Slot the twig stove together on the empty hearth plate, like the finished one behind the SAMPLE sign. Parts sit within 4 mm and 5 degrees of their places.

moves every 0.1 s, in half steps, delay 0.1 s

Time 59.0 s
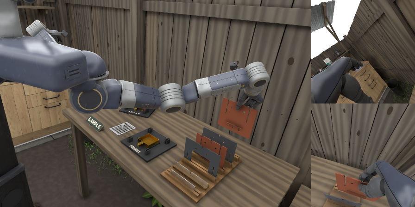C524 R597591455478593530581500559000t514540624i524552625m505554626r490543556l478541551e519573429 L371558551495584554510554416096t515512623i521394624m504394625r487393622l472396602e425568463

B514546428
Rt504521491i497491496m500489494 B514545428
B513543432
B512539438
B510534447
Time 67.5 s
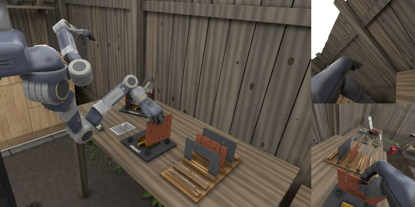C524 R514626478531592522567495426000t517540624i523553625m506552625r490543555l478541551e429620441 L405558576515584552478554419096t515512623i521394624m504394625r487393622l472396602e423568473

R499502496500486500500
R499500499501490499500t501519492m500492495
hold
R496496498500498500500
hold
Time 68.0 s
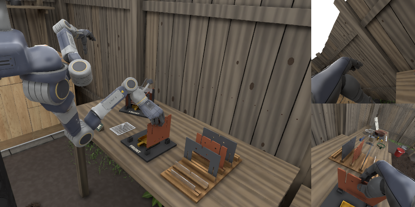C524 R514628478529592525573496432000t517540624i523553625m506552625r490543555l478541551e428622438 L405558576515584552478554419096t515512623i521394624m504394625r487393622l472396602e423568473

hold
R499498499500498500500
R499502499e494502503
R499506499500498497500
R497510500
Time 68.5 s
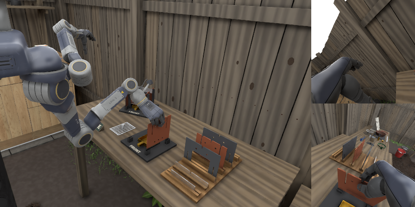C524 R514629478529592525575495434000t517540624i523553625m506552624r490543555l478541551e427623438 L405558576515584552478554419096t515512623i521394624m504394625r487393622l472396602e423568473

R497514497500500500500
R497518497
R497522497t501518493
R497524500
R497520500
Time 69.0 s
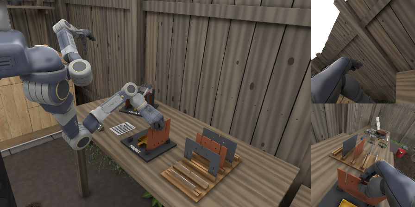C524 R514635478529592525575495434000t517540624i523553625m506552624r490543555l478541551e426625435 L405558576515584552478554419096t515512623i521394624m504394625r487393622l472396602e423568473

R496512498
R496504498
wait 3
Rt501509497i499495498m499496498
R499496499t500501500i500500501m500499500
Rt500499500i500502500m500502500
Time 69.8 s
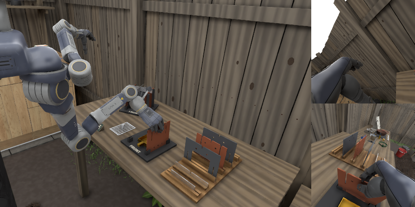C524 R514637478529592525575495434000t518539625i523553625m506552624r490543555l478541551e426625434 L405558576515584552478554419096t515512623i521394624m504394625r487393622l472396602e423568473

R499496499t500498500i500503500m500503500
Rt500497499i500504499m500504499
Rt499493499i500508500m500508500r500499502l500499501
Rt499493500i500508500m500509501r501496504l501497503
Rt498495500r500499505l501498505
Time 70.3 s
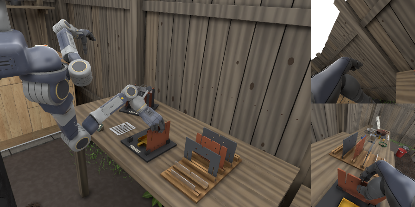C524 R514637478529592525575495434011t517533624i523560625m506559624r490542557l478541552e426625434 L405558576515584552478554419096t515512623i521394624m504394625r487393622l472396602e423568473

Rr500499503
R499498499i501501500r500501505l501500503
R499488499m500501500
R499476499r500501505l500500502
R500452500497498500500r500500503l500500502
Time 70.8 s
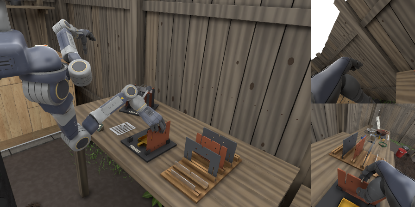C524 R514635478529592525575495434019t515530624i524564625m506564625r490541564l479539557e427624435 L405558576515584552478554419096t515512623i521394624m504394625r487393622l472396602e423568473

R501434499493494498500
R504432496485486498500r500499501l500500501
R510440496476480498500
R517446495475476496500
R523450492475474496500
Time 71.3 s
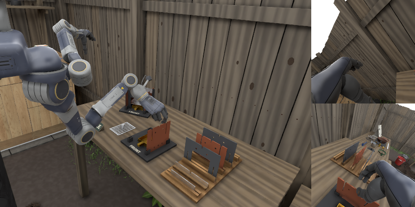C524 R515621478528595517580487442019t515530624i524564625m506564625r490541566l478539559e430621441 L405558576515584552478554419096t515512623i521394624m504394625r487393622l472396602e423568473

R529454487475474493500
R533458486475474493500
R537462484476474495500
R540466485476472495500
R543474482476472495500
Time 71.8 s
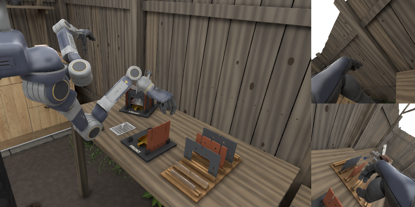C524 R524609474529596501591473468019t515530624i524564625m506564625r490540566l478539559e437618444 L405558576515584552478554419096t515512623i521394624m504394625r487393622l472396602e423568473

R546478479478472494500
R550484478479472495500
R553490478479470498500
R553496478477470499500
R552502476477472499500
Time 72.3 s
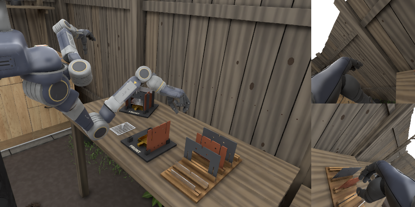C524 R538604468534594490594466500019t515530624i524564625m506564625r490540566l478539559e445616443 L405558576515584552478554419096t515512623i521394624m504394625r487393622l472396602e423568473

R552510476477472502500
R550514478477472502500
R549520479477472502500
R547524481476472503500
R545528480474474505500
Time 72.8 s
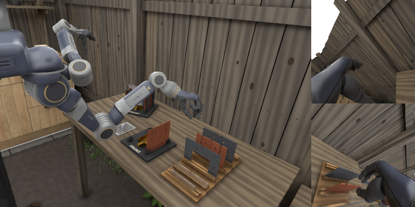C524 R552607462536591479590471532019t515530624i524564625m506564625r490540566l478539559e454614439 L405558576515584552478554419096t515512623i521394624m504394625r487393622l472396602e423568473

R542530483474474505500
R537532484474476505500
R535536484476476503500
R533538486474476502500
R530538486474478502500e517492492
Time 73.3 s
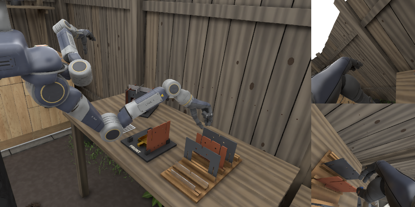C524 R564616457539586466580487558019t515530624i524564625m506564625r490540566l478539559e461612435 L405558576515584552478554419096t515512623i521394624m504394625r487393622l472396602e423568473

R523530490482484501500
R514522495487490498500
R506512497493494498500
hold
hold
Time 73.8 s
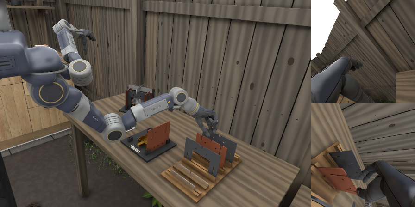C524 R571624455543580458572498570019t515530624i524564625m506564625r490540566l478539559e464611433 L405558576515584552478554419096t515512623i521394624m504394625r487393622l472396602e423568473

hold
hold
hold
R496496501
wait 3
R499506499499500501500
R502516496
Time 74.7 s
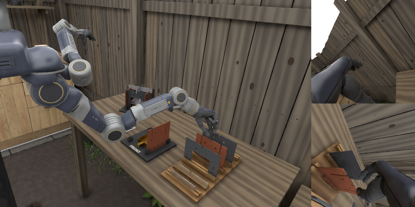C524 R570624455543580458572498570019t515530624i524564625m506564625r490540566l478539559e464611433 L405558576515584552478554419096t515512623i521394624m504394625r487393622l472396602e423568473

R505530493497500503500
R505542493
R505544493
R505536493t500504500i500496500m500496500
R502526493i500495500m500495500
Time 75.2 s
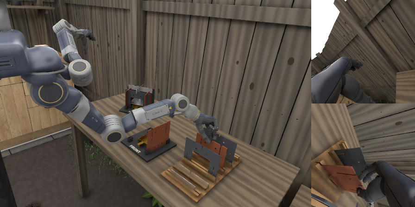C524 R572633453542580457572500569019t515530624i524564625m506564625r490540566l478539559e464612432 L405558576515584552478554419096t515512623i521394624m504394625r487393622l472396602e423568473

R499518496t500504500i500495500m500495500
Rt500504500i500495500m500495500
Rt500504500i500495500m500495500
Rt500504500i500495500m500495500
Rt500504500i500495500m500495500
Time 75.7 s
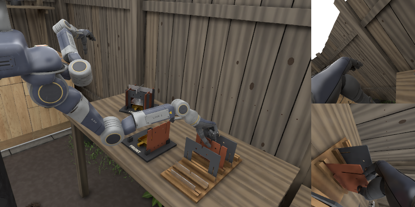C524 R573637453542580457572500570004t515536624i524556626m506556625r490540566l478539559e463613431 L405558576515584552478554419096t515512623i521394624m504394625r487393622l472396602e423568473

Rt499504500i499495500m500495500
R499498499t500502499i499498499m500499499
R499498499500498500500t501510496i498496497m499496497r500500498l501501499
Rt502517493i498493496m499494495r500500497l501501497
Rt502518493i498492497m499492496
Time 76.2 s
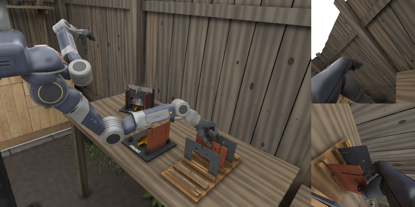C524 R573637453542580457571500570000t515539624i523553625m506553625r490540565l479539558e463613430 L405558576515584552478554419096t515512623i521394624m504394625r487393622l472396602e423568473

Rr500500497l501500498
Rt501516494i498491497r500500497l500500498
R497494500r500500497l500500498
R497488500r500500497l500500498
R497476500r500500497l500501498
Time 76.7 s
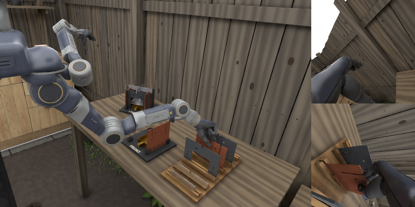C524 R573637453542580457571500570000t515540624i523553625m506553625r490540561l479540555e463613430 L405558576515584552478554419096t515512623i521394624m504394625r487393622l472396602e423568473

R497460500
R497448500r500501497l500501498
R496452501
R496464501
R496482501i498491496r499501499l500501499
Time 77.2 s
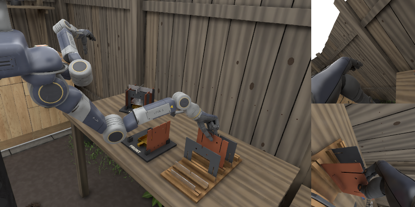C524 R573628452542580457571500570000t516540624i524553626m506552625r491541557l478541552e465611432 L405558576515584552478554419096t515512623i521394624m504394625r487393622l472396602e423568473

hold
R496494498
Rr500502499
R494492500
R488486505500498500500
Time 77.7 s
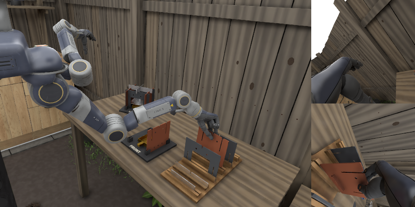C524 R573627452542580457571500570000t516540624i524553625m506553625r490543556l478542551e465611432 L405558576515584552478554419096t515512623i521394624m504394625r487393622l472396602e423568473

R478476512500492500500
R464460520500484500500
R451446526500476500500
R441436533500468500500
R435434536500464500500t500515494m500493496
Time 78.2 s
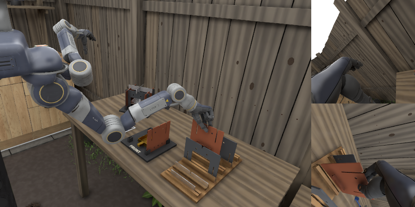C524 R564617459549580465558500582000t516540624i524553625m506552625r490543556l478542551e463613432 L405558576515584552478554419096t515512623i521394624m504394625r487393622l472396602e423568473

R432434536501464501500
R432436536501464501500
R432440539500464500500
R429444541500464500500e498490518
R425448543501464501500
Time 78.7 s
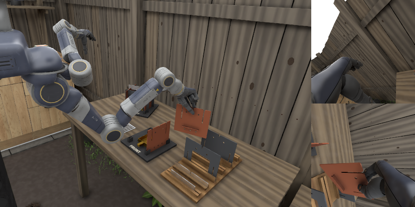C524 R548603468557580482530500595000t516540624i524553625m506553625r490543556l478542551e462613434 L405558576515584552478554419096t515512623i521394624m504394625r487393622l472396602e423568473

R422454542501464501500
R421464544500464500500
R419472545499464501500
R418484546500464503500
R418492546501464501500
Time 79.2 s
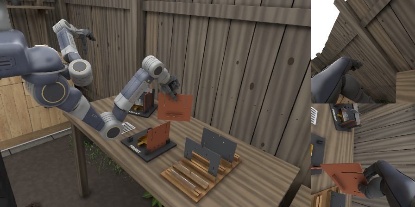C524 R528593481560580502497500600000t516540624i524553625m506553625r490543556l478542551e460611437 L405558576515584552478554419096t515512623i521394624m504394625r487393622l472396602e423568473

R418506544500464500500
R418516544500464500500
R421528541501464501500
R426536538501464501500e463524493
R431546534500464500500
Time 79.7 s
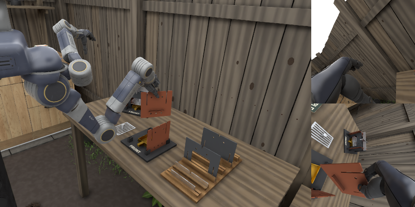C524 R504600495555580524460499592000t516540624i524553625m506553625r490543556l478542551e451617437 L405558576515584552478554419096t515512623i521394624m504394625r487393622l472396602e423568473

R437556532500464500500
R445566526500464500500
R452572522500464500500
R464574514501468501500
R476570506501472501500t499515494
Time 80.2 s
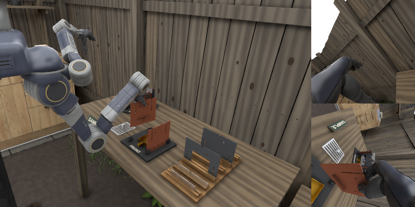C524 R490619503544580541433499574000t516540624i524553625m506553625r490543556l478542551e443624429 L405558576515584552478554419096t515512623i521394624m504394625r487393622l472396602e423568473

R487552501500480500500
R493530498500490500500
R496512498500496500500
hold
hold
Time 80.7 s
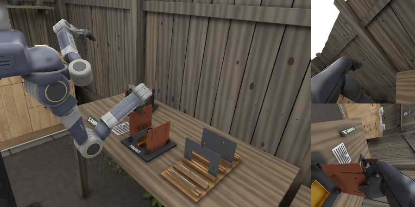C524 R489628504539580545425499567000t515540624i524553625m506553625r490543556l478542551e441626426 L405558576515584552478554419096t515512623i521394624m504394625r487393622l472396602e423568473

hold
hold
hold
R497494497
hold
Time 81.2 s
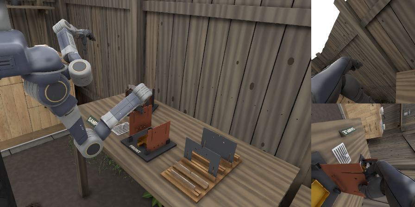C524 R489628504539580545426499567000t515540624i524553625m506553625r490543556l478542551e441626426 L405558576515584552478554419096t515512623i521394624m504394625r487393622l472396602e423568473

hold
hold
R500500497501500501500
R500504497503502503500
R500508497
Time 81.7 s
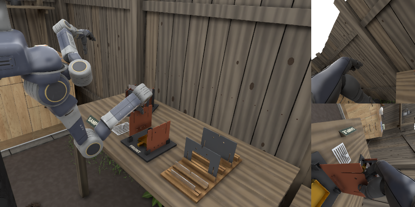C524 R489628503539580545426498567000t515540624i524553625m506553625r490543556l478542551e441626426 L405558576515584552478554419096t515512623i521394624m504394625r487393622l472396602e423568473

R499510499
R497514500
R496520498
R497524500
R500524500499500501500
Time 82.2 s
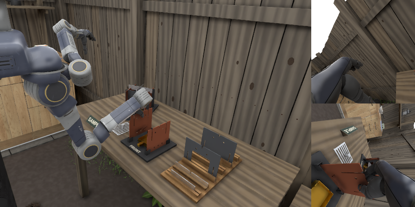C524 R489633503538580546426497567000t515540624i524553625m506552625r490543556l478542551e439627424 L405558576515584552478554419096t515512623i521394624m504394625r487393622l472396602e423568473

R503526500
R501514501
R497504497
R497502497
hold
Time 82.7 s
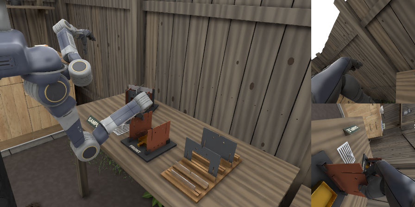C524 R489637504538581545426497567000t515540624i524553625m506553625r490543556l478542551e439627423 L405558576515584552478554419096t515512623i521394624m504394625r487393622l472396602e423568473

hold
R499500499t500511496i499494498m500495498
R499496499t500504499i500498499m500498499
Rt500499500i500501500m500501500
Rt500498500i500502500m500502500
Rt500497500i500503500m500503500
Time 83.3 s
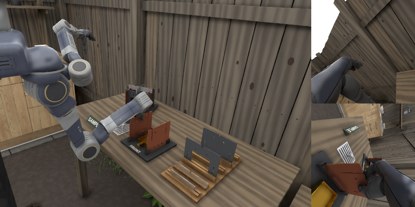C524 R490637504538581545426497568002t515538624i524555625m506554625r490543556l478542551e439627423 L405558576515584552478554419096t515512623i521394624m504394625r487393622l472396602e423568473

Rt500496500i500504500m500504500
Rt500493500i500508500m500509500r500498504l500498504
Ri500507500r500499503l500499503
Rr500498507l501498506
Rt500498500r500499504l500500503
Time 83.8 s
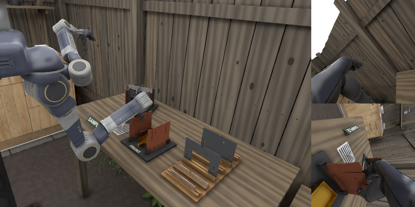C524 R490637504538581545426497567017t515531624i524563625m506563625r490542559l478541554e439627423 L405558576515584552478554419096t515512623i521394624m504394625r487393622l472396602e423568473

Rr500500504l500500503
Rr500500502l500500502
R497488500r500500502
R497474500t500496500i500504500m500504500
R497454500t500492500i500508500m500508500r500499501l501500501
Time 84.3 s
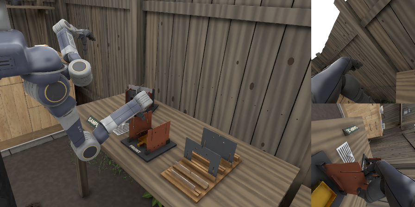C524 R489634504538581545426497567020t515529624i524564625m506565625r490541564l478540558e439627424 L405558576515584552478554419096t515512623i521394624m504394625r487393622l472396602e423568473

R494442503500498503500r500499501
R480444513500494511500r500499501
R465454527499488520500r500500501l500499501
R449472539498484524500e513478543
R437490547495482524500
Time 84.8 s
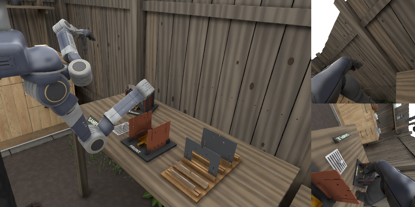C524 R484623508527584546423490563034t515522624i524571625m506572625r490540566l479539560e444623430 L405558576515584552478554419096t515512623i521394624m504394625r487393622l472396602e423568473

R430520551489484521500
R434546550484484518500
R442568546478484512500
R449580539474486505500
R459584530472490496500
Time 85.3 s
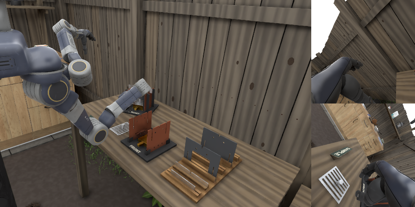C524 R465636522505594532416487552035t515522624i524571625m506572625r490540566l479539560e444619439 L405558576515584552478554419096t515512623i521394624m504394625r487393622l472396602e423568473

R469578523472492490500
R478558515479494492500
R488536508487496495500
R494516503
hold
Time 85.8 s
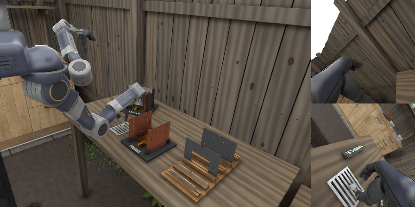C524 R460651525509598516413500549035t515522624i524571625m506572625r490540566l479539560e444616443 L405558576515584552478554419096t515512623i521394624m504394625r487393622l472396602e423568473

hold
hold
R499506499
R501516499
R501532499501498499500
R501542501
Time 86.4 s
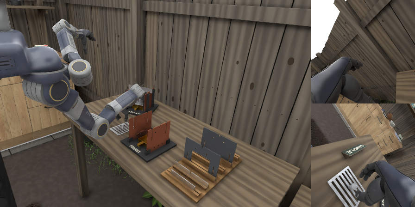C524 R460652525509598516413500549035t515522624i524571625m506572625r490540566l479539560e444616443 L405558576515584552478554419096t515512623i521394624m504394625r487393622l472396602e423568473

R501544501
R501538501
R500528500
R499516499
R499506499
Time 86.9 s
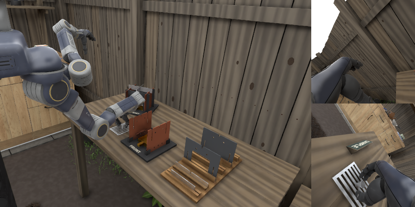C524 R461663526509598517412500548035t515522624i524571625m506572625r490540566l479539560e444617442 L405558576515584552478554419096t515512623i521394624m504394625r487393622l472396602e423568473

hold
hold
R499500499t500503500i500496500m500496500
R499500499497502500500t500504500i500495500m500495500
R499500499i500495500
R499498499500500500500t500504500i500495500m500495500
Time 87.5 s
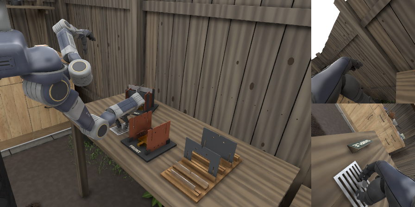C524 R461664526509598516413500549028t515525624i524568625m506568625r490540566l479539560e444617442 L405558576515584552478554419096t515512623i521394624m504394625r487393622l472396602e423568473

Ri500495500m500495500
Rt500503500i500495500m500495500
Rt500503500i500495500m500495500
Rt500503500i500495500m500495500
Rt500504500i500495500m500495500
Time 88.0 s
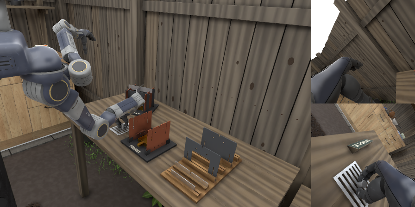C524 R461664526509598516413500548017t515529624i524561625m506561625r490540566l479539560e444617442 L405558576515584552478554419096t515512623i521394624m504394625r487393622l472396602e423568473

Rt500504500i499494500m500495500
Rt500504500i499494500m500495500
R499498499t500504501i500499500m500499500
R499492499t500503499i499497499m500499499
R500482497t501508497i499495498m500497498r500500498l500501498
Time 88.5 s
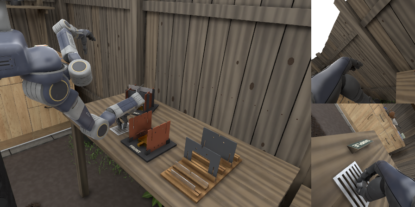C524 R461664526509598516413500548008t515532625i524555626m507556626r490540566l479539560e444617442 L405558576515584552478554419096t515512623i521394624m504394625r487393622l472396602e423568473

R499468499t501513495i498493497m499493497r500500497l501500497
R499460499l501501497
R497460500t501513496i498492497m499492496r500500497l501501497
R499472499r500500497
R499484499r500500497l500500498
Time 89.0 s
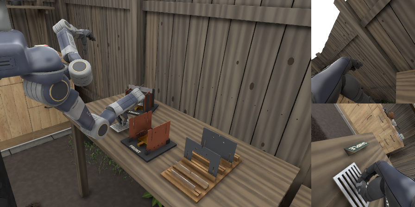C524 R461657526509598516413500549006t515534624i523554625m506556625r490540563l479540556e444616443 L405558576515584552478554419096t515512623i521394624m504394625r487393622l472396602e423568473

Ri499493498m500493497r500500497l500500498
hold
Rt501513496r500501497l500501498
hold
hold
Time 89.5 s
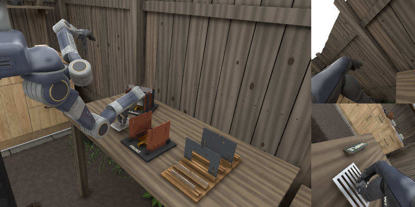C524 R461656526509598516413500548005t515534624i524553626m506555625r490540559l479540553e444616443 L405558576515584552478554419096t515512623i521394624m504394625r487393622l472396602e423568473

Rr499501499l500501498
R499498499
hold
R499498499r500501499
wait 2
R499486496501504499500
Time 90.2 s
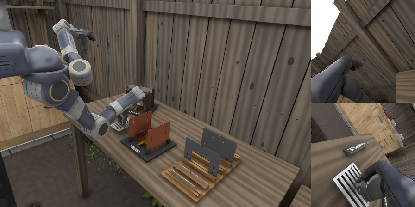C524 R461656526509598516413500548005t515534624i524553626m506555626r490542556l478542551e444616443 L405558576515584552478554419096t515512623i521394624m504394625r487393622l472396602e423568473

R502472493501512499500
R505456490503522497500
R506444489504530496500
R508438488504534496500
R510438488504534496500
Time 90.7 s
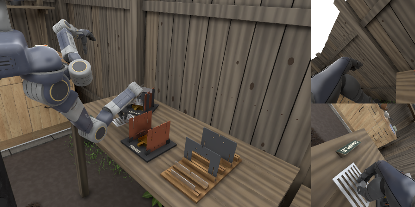C524 R463644524516597517425501566005t515534624i524553626m506555626r490542556l478542551e441619439 L405558576515584552478554419096t515512623i521394624m504394625r487393622l472396602e423568473

R512438486506534495500e485506495
R513440485505536493500
R515442484503536494500
R518442481503536494500
R519444479502534493500
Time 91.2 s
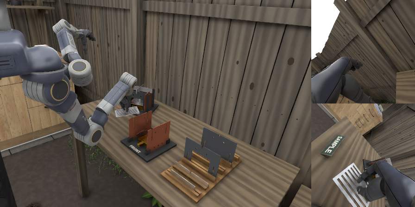C524 R467630521524596514448501586005t515534624i524553626m506555626r490542556l478542551e438621438 L405558576515584552478554419096t515512623i521394624m504394625r487393622l472396602e423568473

R522446477502534493500
R526450476502536493500
R529454473502536493500
R532460470502534493500
R537464466500536492500
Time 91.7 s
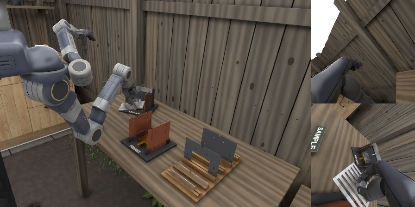C524 R476616513534594505482501598005t515534624i524553626m506556626r490542556l478542551e438620439 L405558576515584552478554419096t515512623i521394624m504394625r487393622l472396602e423568473

R540472463500536492500
R541480462499534493500
R544490462499534493500
R545496461499536493500
R544504462497536491500
